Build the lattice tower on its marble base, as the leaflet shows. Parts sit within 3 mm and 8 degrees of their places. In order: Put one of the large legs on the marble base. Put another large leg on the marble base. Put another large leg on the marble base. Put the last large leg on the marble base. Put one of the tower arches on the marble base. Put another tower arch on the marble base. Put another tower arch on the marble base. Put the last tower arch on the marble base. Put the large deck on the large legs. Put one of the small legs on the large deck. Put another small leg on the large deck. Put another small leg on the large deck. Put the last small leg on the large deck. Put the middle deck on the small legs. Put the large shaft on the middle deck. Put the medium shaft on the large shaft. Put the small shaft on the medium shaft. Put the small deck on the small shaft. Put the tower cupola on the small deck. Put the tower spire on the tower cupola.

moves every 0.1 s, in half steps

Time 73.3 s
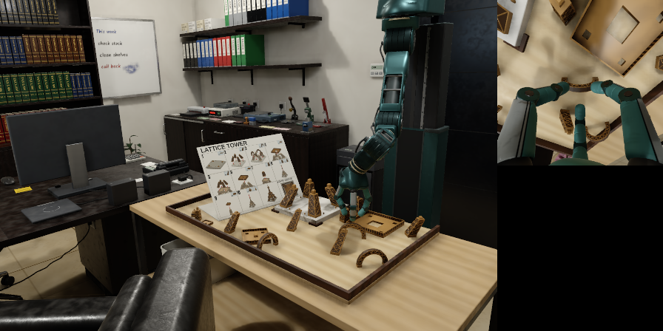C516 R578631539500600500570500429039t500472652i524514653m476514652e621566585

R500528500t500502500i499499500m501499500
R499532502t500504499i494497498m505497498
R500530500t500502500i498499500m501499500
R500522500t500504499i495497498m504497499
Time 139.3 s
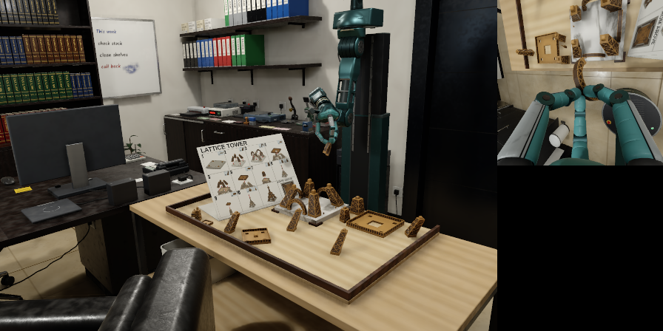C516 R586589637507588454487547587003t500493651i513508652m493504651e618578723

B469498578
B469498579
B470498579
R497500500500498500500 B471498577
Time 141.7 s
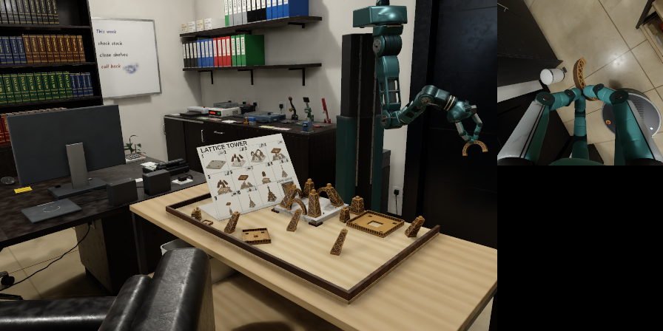C516 R722589616543588481419547536003t500493651i513508652m493504651e668578690

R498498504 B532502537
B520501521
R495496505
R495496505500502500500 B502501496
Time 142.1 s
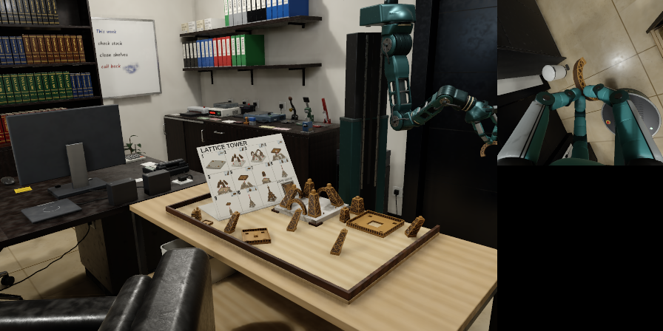C516 R734589612544588485417547530003t500493651i513508652m493504651e674578682

B504501486
B508501478
R501502494 B512501469
B515501461
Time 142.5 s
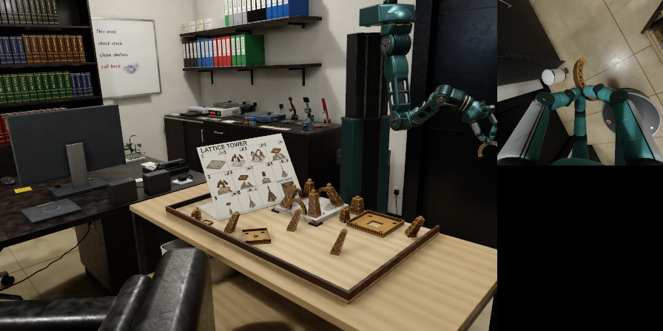C516 R728589607543588481419547535003t500493651i513508652m493504651e673578678

R499502494 B518500453
B520500446
B523500439
B525499433
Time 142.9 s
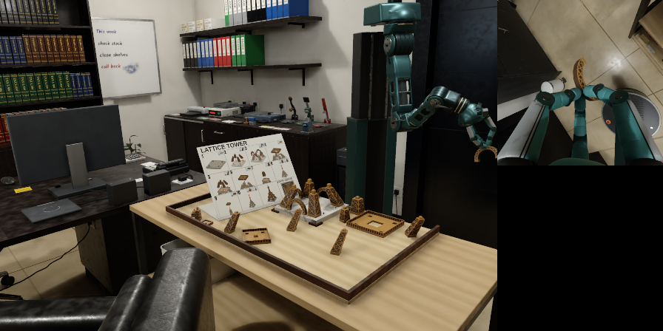C516 R714589589540588476425547546003t500493651i513508652m493504651e670578669

R500500498 B527499425
B528498420
R498500498 B530498417
B531498415
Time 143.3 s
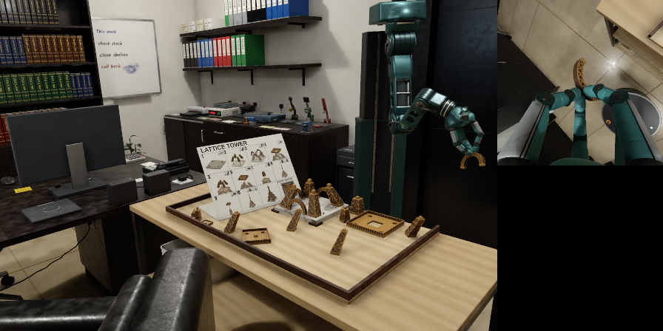C516 R688589569533589468437546562003t500493651i513508652m493504651e662578656

B533498413
B533497411
B532497411
B532497413
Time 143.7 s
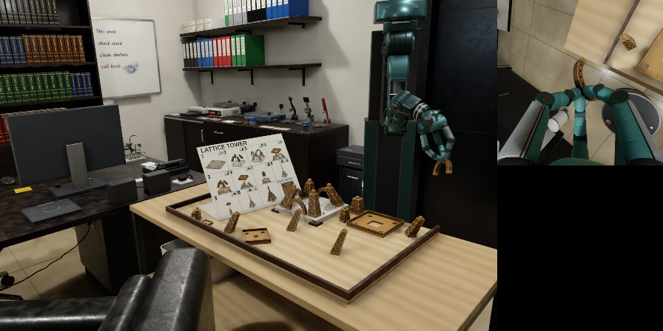C516 R654589553524589460454546576003t500493651i513508652m493504651e650578644

B532497416
B531497419
B530497422
B528497427
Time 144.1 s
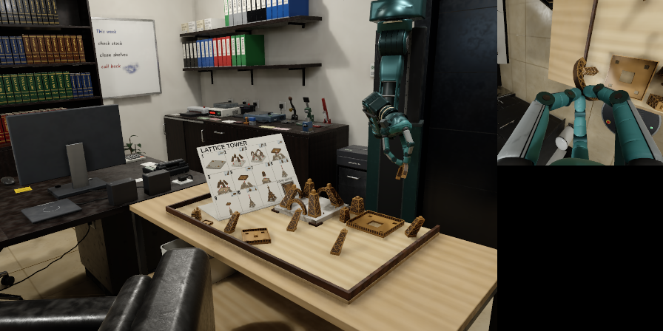C516 R618589547514588456474547584003t500493651i513508652m493504651e637578636

B526498434
B523498441
B521498447
B518498453
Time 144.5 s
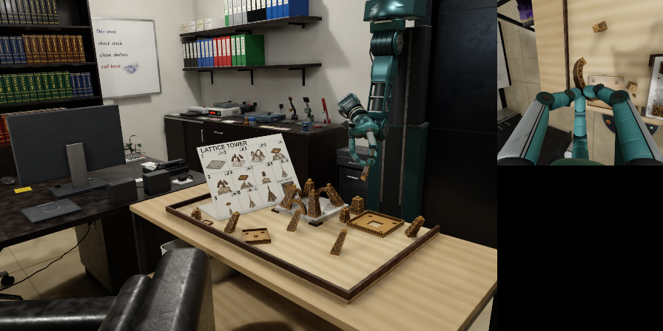C516 R590589548506589454490547588003t500493651i513508652m493504651e625578632

B516498461
R503500500 B513499469
B509499478
B506499486
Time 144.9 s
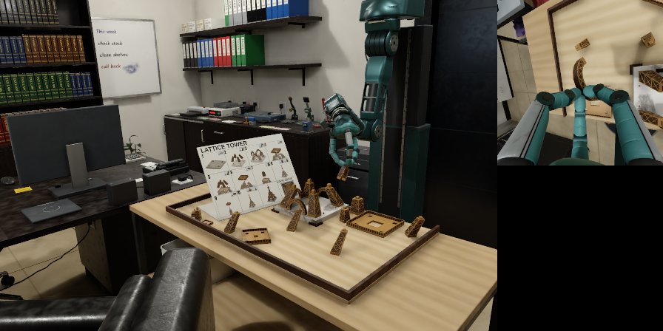C516 R575589550501589453499547589003t500493651i513508652m493504651e619578630

R504498500 B503499493
hold
hold
hold
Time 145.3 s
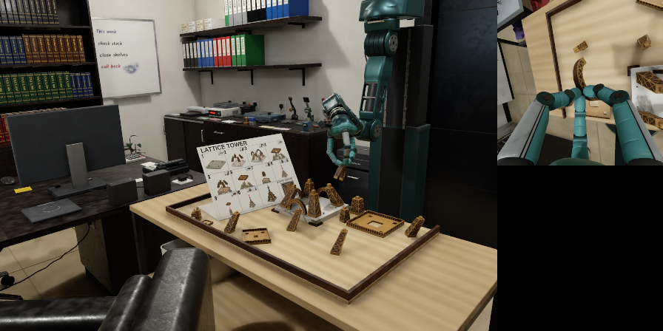C516 R574589551500588453500547588003t500493651i513508652m493504651e618578630

hold
R501506506503502499500 B500500500
R502514513506504499500
R504526524513508498500
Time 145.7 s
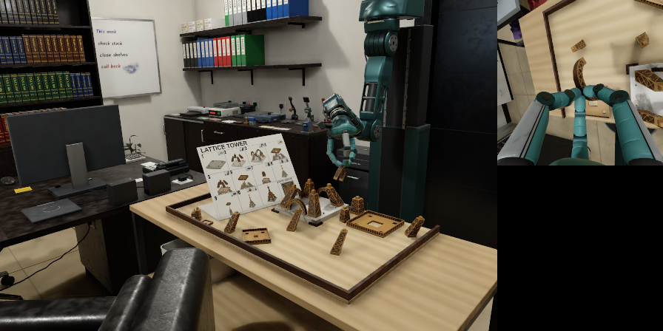C516 R574590552500589455501545589003t500493651i513508652m493504651e619578631

R507538535518512497500
R510554548524516491500
R510566560529522487500
R509568562529530483500
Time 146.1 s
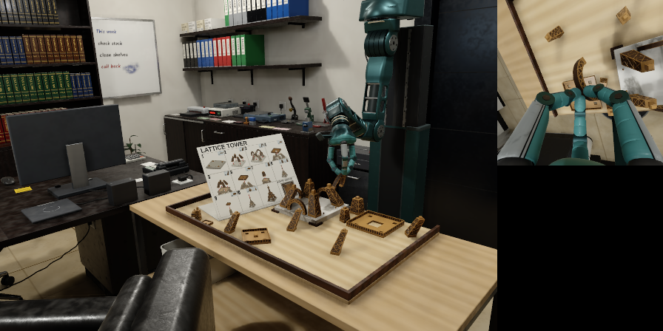C516 R576602562501596471514529595003t500493651i513508652m493504651e623579635

R508566559528534477500
R504562551522534476500
R499554544519530481500
R487550544521514501500
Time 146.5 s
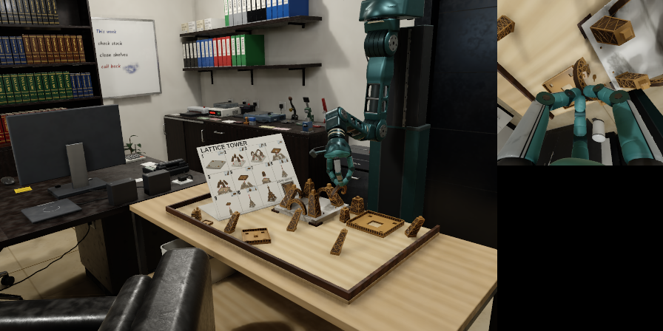C516 R577615574512598486540508591003t500493651i513508652m493504651e626580638

R477548545524496522500
R476546539523486528500
R479540527518486525500
R487532513511490516500
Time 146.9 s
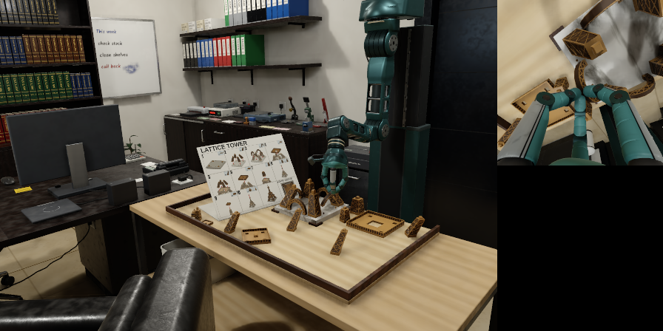C516 R572625583496600502534500594003t500493651i513507652m493504651e630580640

R494522506506494509500m507496496
R498514503
R500508500
hold
